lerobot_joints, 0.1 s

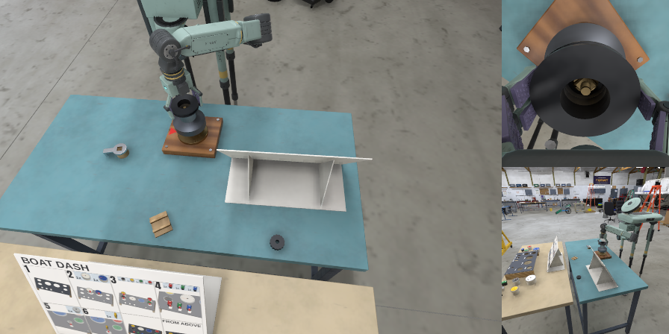R joints -83 105 63 125 62 102 86, 554 98 169, 1 -1 -100, 72 -69 1, 98. Torso joints 615. Base. Camera 1204 422 858, -52 -8 -85, -10 99 -3
{"j1.pos": -83.5, "j2.pos": 104.9, "j3.pos": 62.8, "j4.pos": 124.8, "j5.pos": 61.7, "j6.pos": 101.8, "j7.pos": 85.8, "grip.pos": 82, "t1.pos": 614.6, "forward.pos": 0.0, "left.pos": 0.0, "turn_left.pos": 0.0}

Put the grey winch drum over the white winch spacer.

{"j1.pos": -83.8, "j2.pos": 104.3, "j3.pos": 64.1, "j4.pos": 125.9, "j5.pos": 62.8, "j6.pos": 100.9, "j7.pos": 85.8, "grip.pos": 73, "t1.pos": 614.3, "forward.pos": -0.2, "left.pos": -0.2, "turn_left.pos": 0.0}
